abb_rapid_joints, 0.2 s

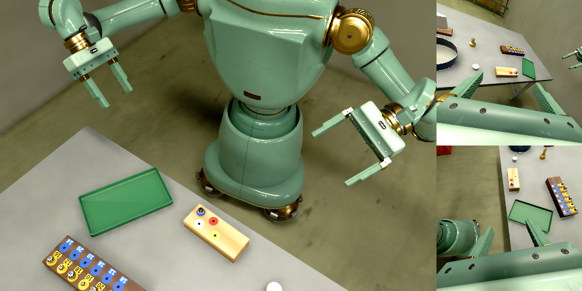R joints 83 47 -31 102 -121 117 -74, 554 -203 220, 19 62 -76, 98 -13 14, 68. L joints 36 55 18 125 -116 89 -20, 525 303 230, 67 -62 -41, -58 -78 24, 107. Torso joints 178. Camera 1053 294 851, -57 -27 -78, -43 91 0
T_ROB_R: MoveAbsJ [82.9,47.0,-31.2,102.5,-120.5,117.3,-73.6], vmax, fine, tool0;
T_ROB_R: g_MoveTo 68.0;
T_ROB_L: MoveAbsJ [35.8,54.9,17.6,124.8,-115.8,89.0,-19.7], vmax, fine, tool0;
T_ROB_L: g_MoveTo 107.0;
Set_torso [177.8];

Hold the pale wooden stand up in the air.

T_ROB_R: MoveAbsJ [92.2,42.6,-42.3,97.2,-126.6,122.8,-72.9], vmax, fine, tool0;
T_ROB_R: g_MoveTo 62.0;
T_ROB_L: MoveAbsJ [42.0,56.6,8.7,124.2,-121.4,90.3,-8.1], vmax, fine, tool0;
